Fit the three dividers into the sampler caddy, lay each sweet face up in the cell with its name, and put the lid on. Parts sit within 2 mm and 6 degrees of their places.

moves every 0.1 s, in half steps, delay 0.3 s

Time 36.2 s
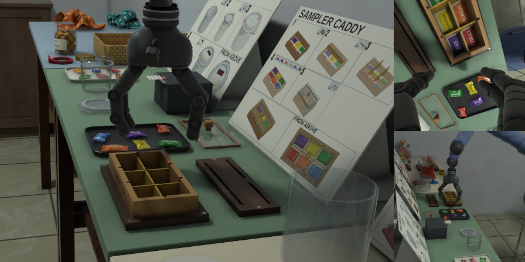C519 R487580487500600502400500507094t500436677i515552678m485552678e453448391

R508510540502414495500t500510499i500489489m500489489e512494540
R508508542502412495500t500512491i500497494m500497494e511490543
R508510540502412495500t500512486i500498498m500498498e511490543
R507508538502418495500t500511484i500498499m500498499e509492539
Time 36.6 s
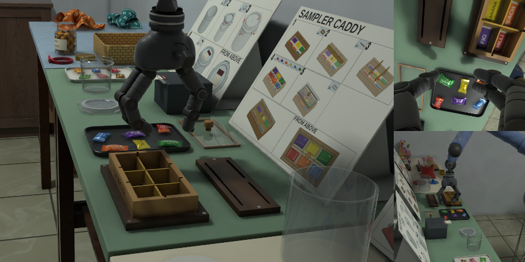C519 R490583495500600504417502445064t500448677i515535663m485534664e455445400

R506508536502424495500t500510491i500499500m500499500e509494537
R507508532503436497500t500504502i500497499m500497499e508498533
R506510528501448497500t500495505i500499500m500499500
R504514522501466497500t500499498i500499500
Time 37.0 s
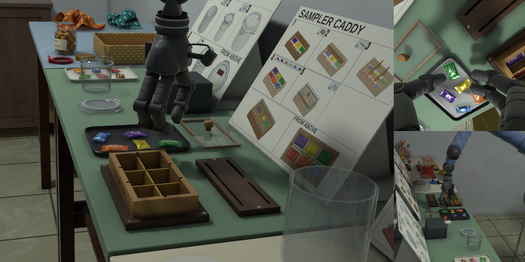C519 R491585503500600505466505406044t500464661i515531660m485531660e457442410

R500516517501480497500t500502495
R499510509t500504496
R499502504
Rt500502499
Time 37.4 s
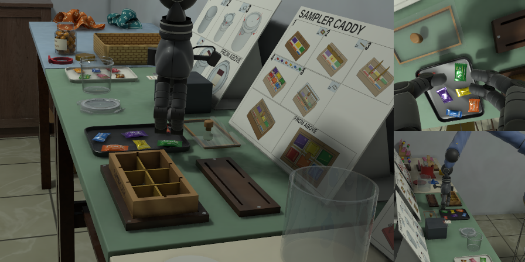C519 R493588508500600506497506400044t500464663i515530660m485530660e459441417

hold
Rt500501500
R499506503506502500500
R499514503511506500500
R500516500
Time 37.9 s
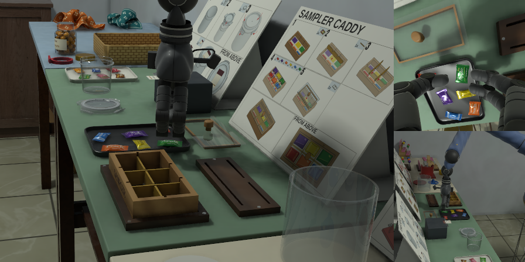C519 R493590509500600506501506400039t500468658i515530660m485530660e460442418

R498512501
R497508503
R498504505
R498500507
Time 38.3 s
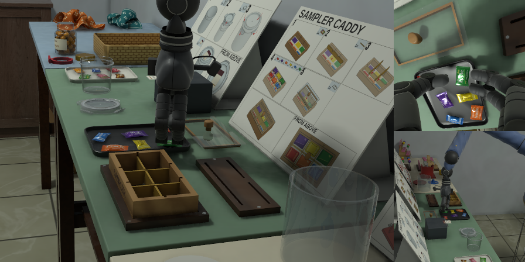C519 R493592509500599511498511401039t500469659i515530660m485530660e460446414

R498500513
R495502521
R492502526
R493502528
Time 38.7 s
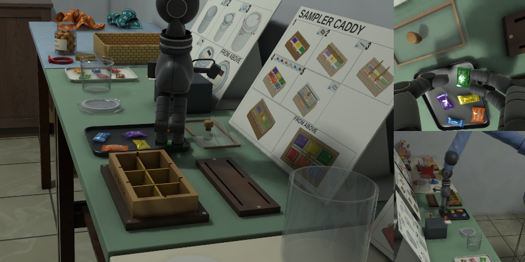C519 R493594510500599511498511401039t500469659i515530660m485530660e461447414

R495502527
R495498517i500500501
R498492505502502499500e498496501
R497488499501518502500e497498491
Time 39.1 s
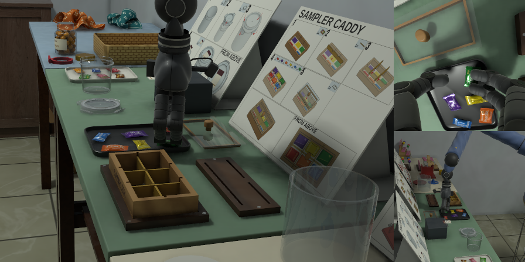C519 R492594515500599511498511401038t500469659i515530659m485530660e462448418

R493484498499536504500
R490490497498558507500
R490494497498574507500
R489498498496586508500e508528487
